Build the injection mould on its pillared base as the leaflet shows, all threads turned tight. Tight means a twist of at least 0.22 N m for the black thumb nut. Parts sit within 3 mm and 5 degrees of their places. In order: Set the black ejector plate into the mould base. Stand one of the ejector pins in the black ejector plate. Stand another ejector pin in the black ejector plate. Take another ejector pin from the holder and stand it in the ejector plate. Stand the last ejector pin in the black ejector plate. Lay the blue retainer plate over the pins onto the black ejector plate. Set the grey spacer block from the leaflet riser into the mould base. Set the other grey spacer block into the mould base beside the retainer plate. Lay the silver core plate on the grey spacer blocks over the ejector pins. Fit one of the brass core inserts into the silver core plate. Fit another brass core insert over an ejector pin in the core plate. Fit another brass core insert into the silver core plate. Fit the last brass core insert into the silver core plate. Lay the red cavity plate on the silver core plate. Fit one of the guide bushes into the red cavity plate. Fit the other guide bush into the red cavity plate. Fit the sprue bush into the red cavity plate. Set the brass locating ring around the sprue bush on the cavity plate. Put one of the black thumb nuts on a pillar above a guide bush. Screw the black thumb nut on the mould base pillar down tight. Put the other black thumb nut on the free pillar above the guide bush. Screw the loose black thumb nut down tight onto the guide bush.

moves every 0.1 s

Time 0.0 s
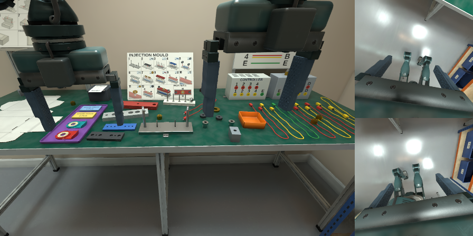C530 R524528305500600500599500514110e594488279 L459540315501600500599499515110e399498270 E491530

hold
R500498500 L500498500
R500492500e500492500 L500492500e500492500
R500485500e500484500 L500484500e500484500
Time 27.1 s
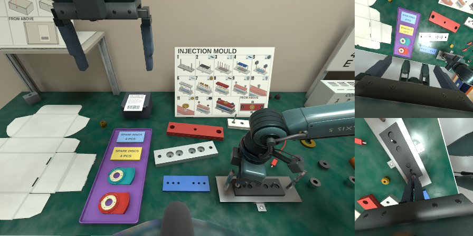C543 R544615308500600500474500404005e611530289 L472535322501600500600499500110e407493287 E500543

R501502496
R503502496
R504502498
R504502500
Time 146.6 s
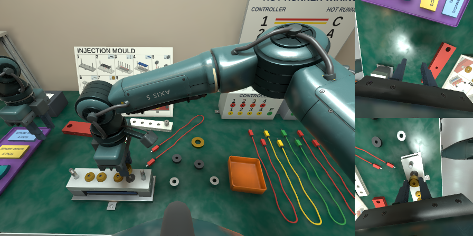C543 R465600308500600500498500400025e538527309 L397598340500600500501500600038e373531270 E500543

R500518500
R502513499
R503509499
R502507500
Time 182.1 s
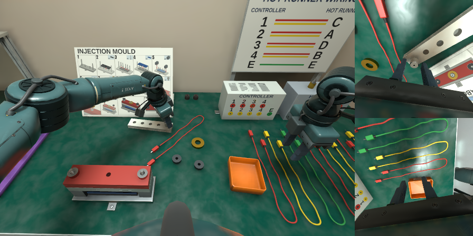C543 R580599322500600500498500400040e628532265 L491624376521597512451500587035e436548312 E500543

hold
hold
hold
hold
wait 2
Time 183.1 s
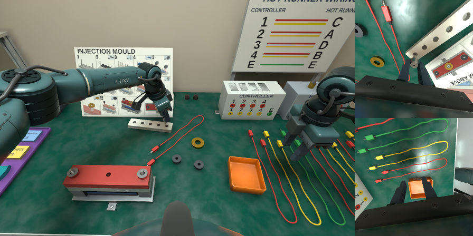C543 R580599322500600500498500400040e628532264 L489614374522597510459500591021e433544312 E500543

L484464472500528500500
L478471462499533500500
L475478456498535500500
L474483455498535500500
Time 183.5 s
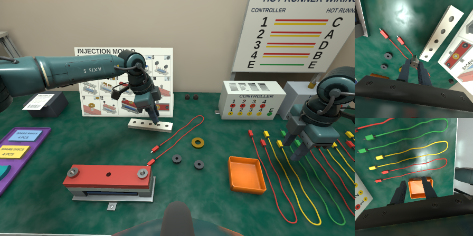C543 R580599322500600500498500400040e628532265 L480602358524597499505500600021e416536308 E500543

L474487455499535500500
L473489456499535500500
L472491455499536501500
L472491454499536501500
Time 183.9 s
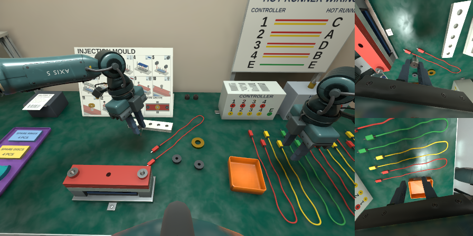C543 R580599322500600500498500400040e628532264 L469597340521597488553499585021e401534301 E500543

L471491452498535500500
L469492451498534500500e469495475
L468494450499529500500e471494473
L470497453499521500500
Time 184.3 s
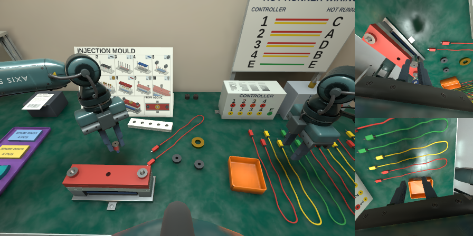C543 R580598322500600500498500400040e628532264 L458594323514597481582499557021e388532291 E500543

L478503464499512500500
L486507477
L493507489
hold
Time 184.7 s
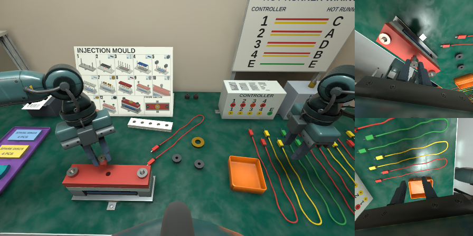C543 R580598322500600500498500400040e628532264 L451595312512597479588499548021e381533283 E500543

hold
L500500500
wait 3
L504501493
L507502488
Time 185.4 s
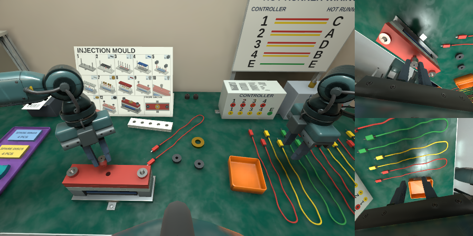C543 R580598322500600500498500400040e628532264 L451596311512597479588500548021e381533283 E500543

L506506488
L504509493
L501510497
L499509500
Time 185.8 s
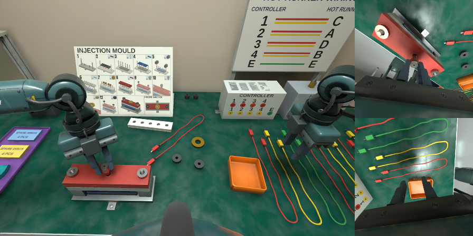C543 R580598322500600500498500400040e628532264 L453598308512597479588500548021e381534283 E500543

L499508500
L500507500
L500508500
L500508500
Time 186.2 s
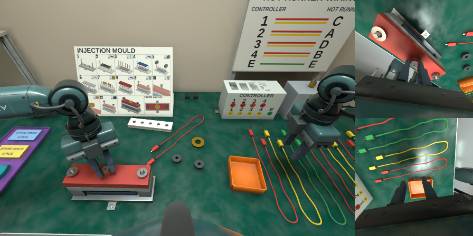C543 R580598322500600500498500400040e628532264 L453602308512597479588500548021e381536284 E500543

L500508500
L500507500
hold
hold
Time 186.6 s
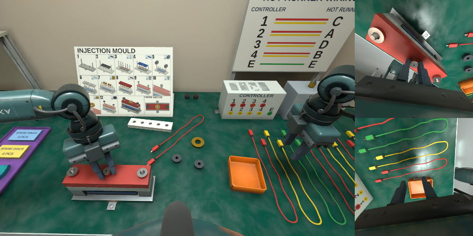C543 R580598322500600501498501400040e628532265 L453604308512597479588499548021e381536284 E500543

hold
L500504500500500500513
hold
hold
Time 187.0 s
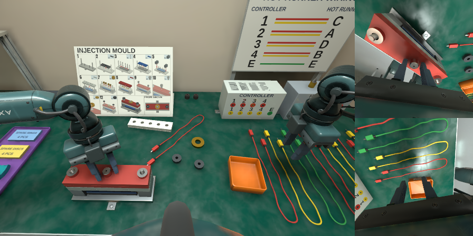C543 R580598322500600500498500400040e628532264 L453605308512597479588499548034e381537284 E500543

hold
L500494500
L500483500
L509475507501500501500
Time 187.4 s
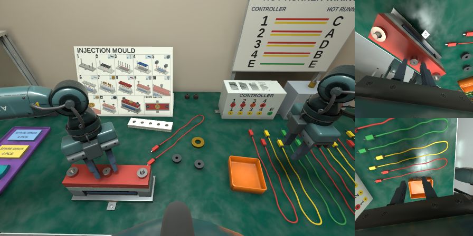C543 R580598322500600500498500400040e628532264 L453601308512597479588500548034e381536284 E500543

L525475518502500502500e521485523
L541485529504500502534e536486536
L550498536505500503500
L554508538506500503500
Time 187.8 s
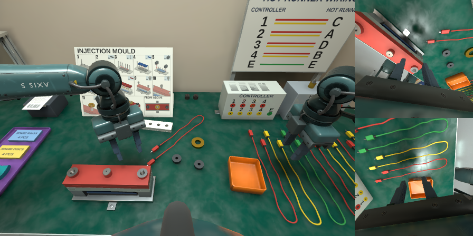C543 R580598322500600500498500400040e628532265 L470597320508598484588500548048e395531296 E500543

L556513540507500503500
L556516540507499503500
L555517540507499503500
L554518539507500503500
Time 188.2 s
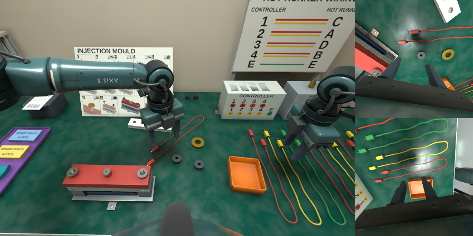C543 R580598322500600500498500400040e628532265 L494603336504600493587500549068e420534310 E500543

L554518539506500503500
L553520538506500502500
L550524536505500502500
L539525529
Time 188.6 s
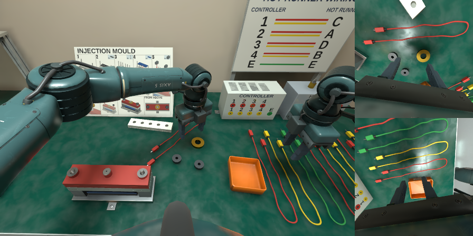C543 R580598322500600500498500400040e628532265 L515612351500600499587501549068e450541312 E500543

L525525518
L511519510
L503510504
hold
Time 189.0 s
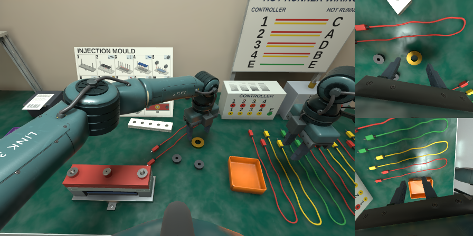C543 R580598322500600500498500400040e628532265 L520618354500600499587500549068e462547310 E500543

L500500501501500500500
hold
L500500500
hold
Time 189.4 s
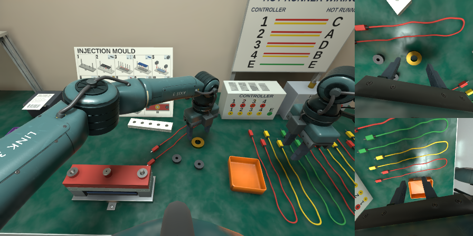C543 R580598322500600500498500400040e628532265 L520618354500600500587500549068e462547310 E500543

hold
hold
L501508500
L502516499
L502522498
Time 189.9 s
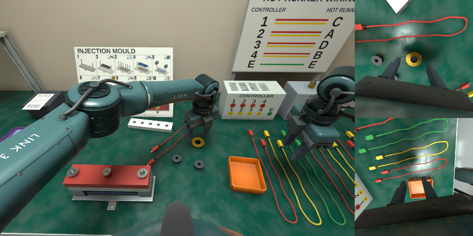C543 R580598322500600500498500400040e628532264 L520621354500600500587500549068e463549309 E500543

L501523499
L501520500
L501515500
L500508500
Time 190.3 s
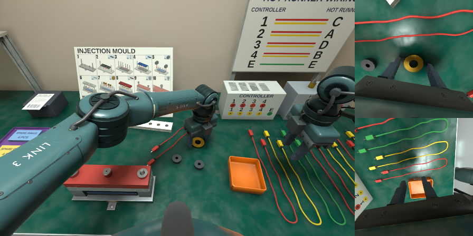C543 R580598322500600500498500400040e628532264 L521629354500600500587500549068e465554307 E500543

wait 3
L500500500500500500460
L500500500500500500460
L500500500500500500460
hold
hold
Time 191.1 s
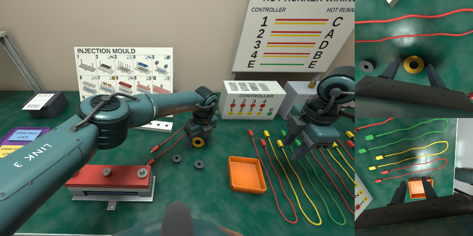C543 R580598322500600500498500400040e628532265 L521630354500600500587500549068e465554307 E500543

hold
L500500500500500500460
L500500500500500500460
L500500500500500500490
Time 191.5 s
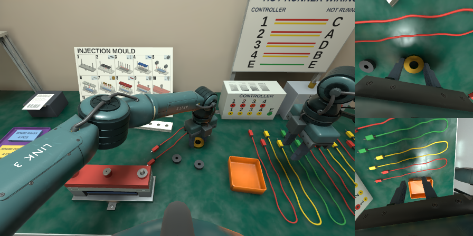C543 R580598322500600500498500400040e628532265 L521630354500600500587500549049e465554307 E500543

L500500500500500500490
L500500500500500500490
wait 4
L500487500
L498473499
L488461493
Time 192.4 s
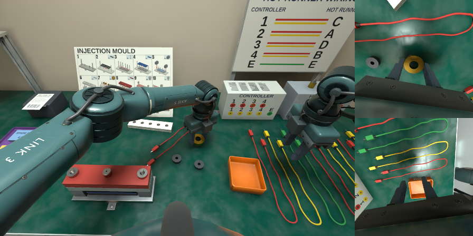C543 R580598322500600500498500400040e628532264 L520623353500600500587500549049e463551309 E500543

L477456485e456465513
L464459477
L454466469
L447474464
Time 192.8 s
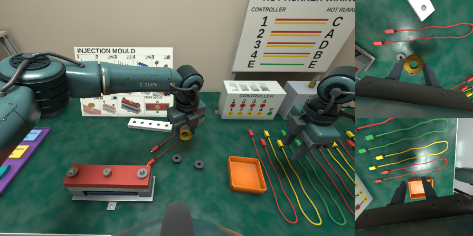C543 R580598322500600500498500400040e628532264 L504607343500600501587499549049e441537313 E500543

L445480462
L444484461498500500500
L443486461
L442487462
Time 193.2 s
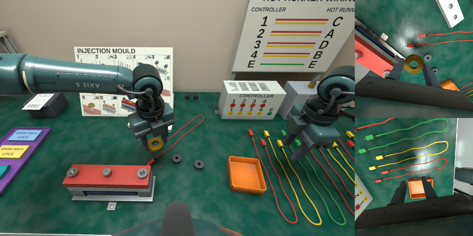C543 R580598322500600500498500400040e628532264 L481600328501600501587499549049e413530307 E500543

L443488461e441488467
L444490462
L446492463
L457499471499501500500
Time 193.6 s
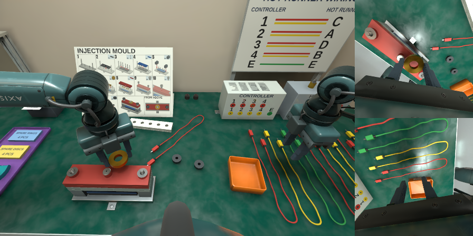C543 R580598322500600500498500400040e628532264 L458596313501600501587499549049e390527292 E500543

L471506480
L485507490
hold
L499501499
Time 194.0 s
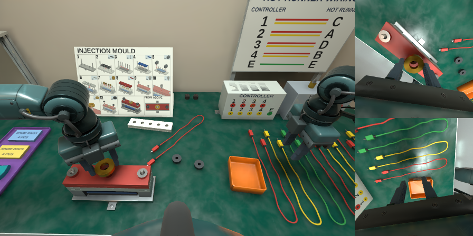C543 R580598322500600500498500400040e628532264 L452598309501600500588499548049e382529284 E500543

hold
L500500500
hold
hold
L500503499
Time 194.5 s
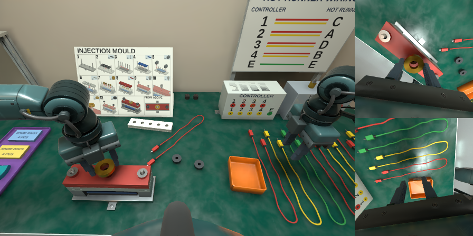C543 R580598322500600500498500400040e628532264 L452599309500600500588500548049e382529284 E500543

L500507499
L500509500
L499508502
L499508501
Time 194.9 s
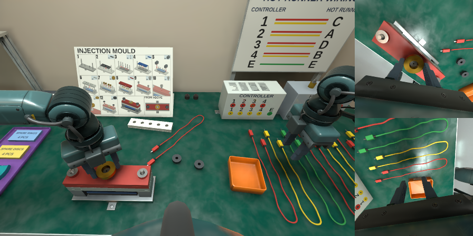C543 R580598322500600500498500400040e628532264 L452602309500600500588500548049e383531285 E500543

L500509500
L500509500
L500508500
L500505500
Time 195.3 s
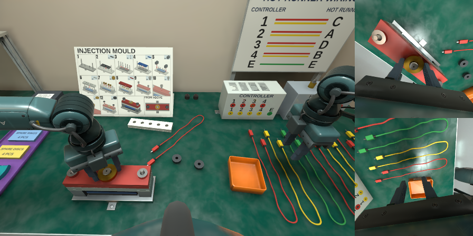C543 R580598322500600500498500400040e628532265 L452605309500600500588500548049e383533285 E500543

hold
hold
L500503500500500501513
hold
L500502500500500500500
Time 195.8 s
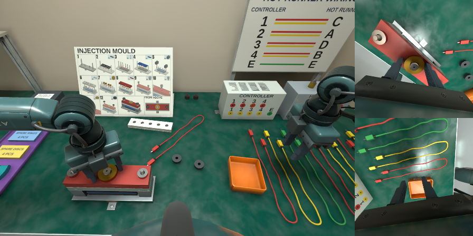C543 R580598322500600500498500400040e628532265 L452606309500600500588500548062e383533286 E500543

hold
L501494500500498500500
L501484500500495500500
L504475502500487500500e502485500
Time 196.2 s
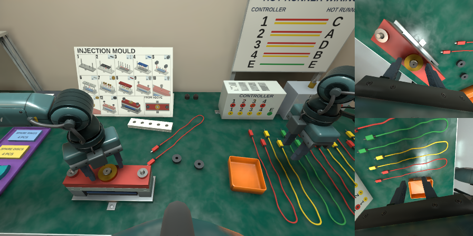C543 R580598322500600500498500400040e628532264 L452602309500600500585500553062e383532285 E500543

L510470506500476500500
L519473511500469500490
L526483515500466500500
L529495517500465500500
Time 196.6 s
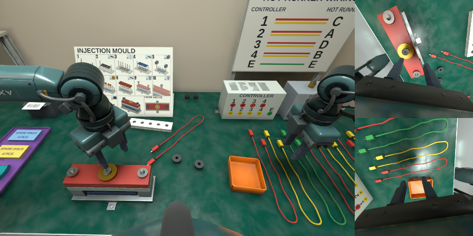C543 R580598322500600500498500400040e628532264 L461592314500600500554500584052e389526290 E500543

L529502517500465500500
L529505516501466500500e527496521
L528507516501466500500e527496519
L527509516501465500500
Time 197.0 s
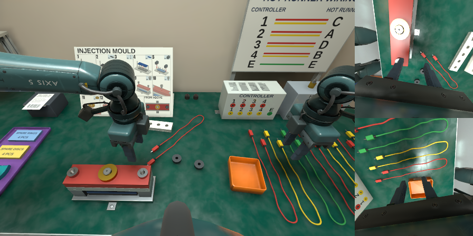C543 R580598322500600500498500400040e628532265 L472594320499600500513500599052e401524300 E500543

L527512516501465499500
L528513516501466499500
L528513516501466500500
L529515517501465500500
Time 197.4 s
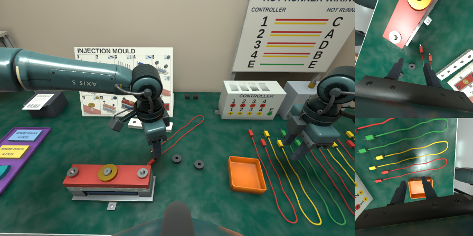C543 R580598322500600500498500400040e628532265 L483600326500600500464500593052e413527306 E500543

L530519518501465499500e532507512
L530525517501472499500e533512511
L529531517501484500500
L523532513500494500500
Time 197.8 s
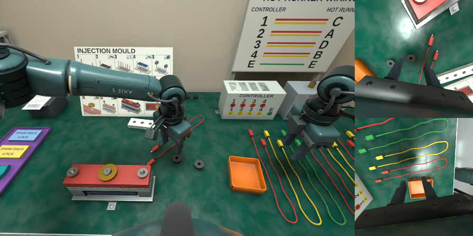C543 R580598322500600500498500400040e628532265 L497611334499600500430500572052e428533311 E500543

L513528508
L504519503
L501509501
hold
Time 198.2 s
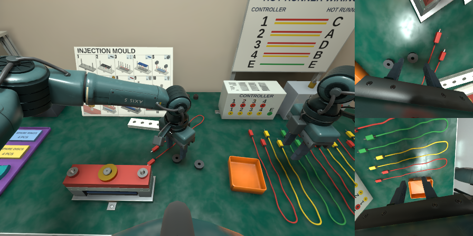C543 R580598322500600500498500400040e628532264 L500618335500600499430500571052e433538312 E500543

L500500500
hold
hold
hold
L500508499
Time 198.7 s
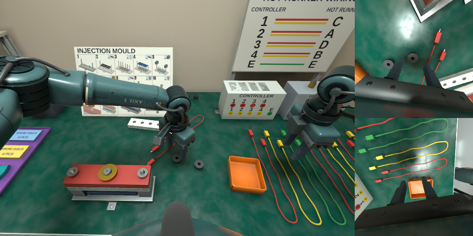C543 R580598322500600500498500400040e628532264 L499618335500600500430500572052e432538312 E500543

L501516498
L501521498
L501521498
L500519499
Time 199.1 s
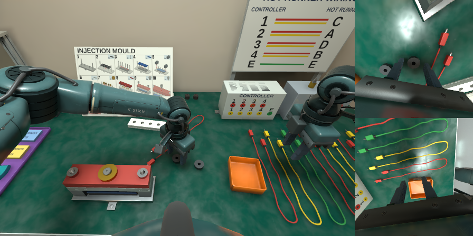C543 R580598322500600500498500400040e628532264 L500626335500600500430500571052e434542312 E500543

L500515500
L500508500
hold
hold
L500500500
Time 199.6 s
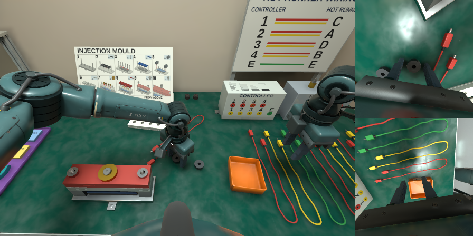C543 R580598322500600500498500400040e628532265 L500630334500600500430500571052e434545312 E500543

L500500500500500500460
L500500500500500500460
L500500500500500500460
L500500500500500500460
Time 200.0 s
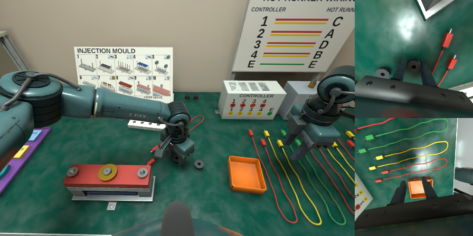C543 R580598322500600500498500400040e628532264 L500630334500600500430500571037e434545312 E500543

hold
hold
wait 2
L500489500500498500500
L498477499500494500500
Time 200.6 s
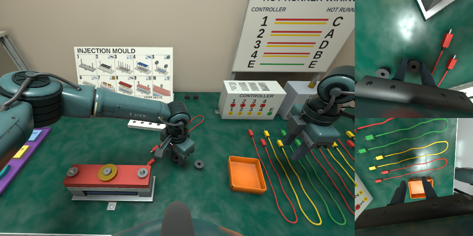C543 R580598322500600500498500400040e628532264 L500628334500600500429500571033e434544312 E500543

L490463497501484500500
L480456493500475500500
L468456488500469499500e463468491
L459463485500466500500
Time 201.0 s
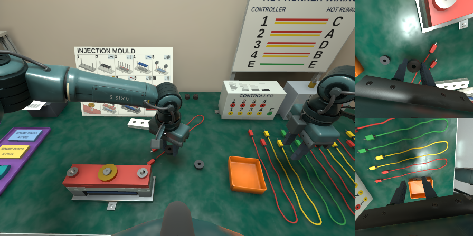C543 R580598322500600500498500400040e628532264 L492612332500600501411500545033e423533310 E500543

L454471483500465500500
L452477482499465500500
L452482482499465500500
L452484482499465500500
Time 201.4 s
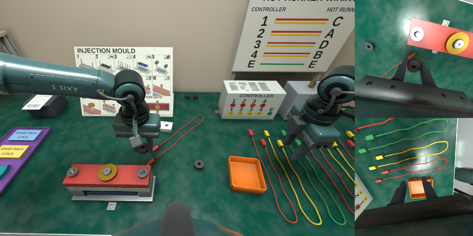C543 R580598322500600500498500400040e628532264 L472601325500600501400500497033e404525301 E500543

L451485482499465500500
L450485482499464500500e458493463
L449485481500464500500e459496458
L448484481500465501500e461499454
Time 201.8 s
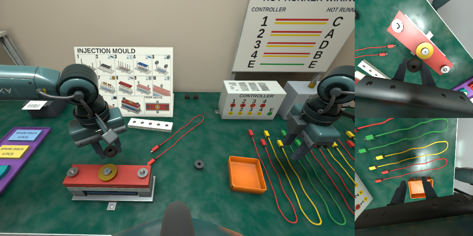C543 R580598322500600500498500400040e628532264 L455596318501600500411501454033e385523286 E500543

L448485481499467500500e463505450
L450485482499470500500e468508449
L460489485499477500500
L472492489499485501500
